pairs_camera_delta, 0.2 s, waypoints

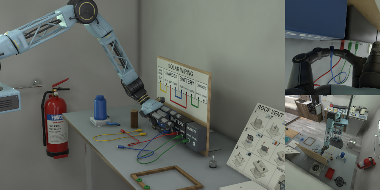R 120 174 2174, 59 80 -12, 35 -39 -85, 6, tips 0 -18 159, 30 121 160, 0 12 160, -30 116 165. Camera 780, 0 -97 -25

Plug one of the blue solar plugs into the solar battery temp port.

position x=+6 y=-1 z=+3 rotation rx=+0.1 ry=-0.1 rz=-0.1 grip=-6 thumb thumb_x=+0 thumb_y=+10 thumb_z=-6 index index_x=+0 index_y=+0 index_z=+0 middle middle_x=+0 middle_y=-16 middle_z=-9 ring ring_x=+0 ring_y=+6 ring_z=-5
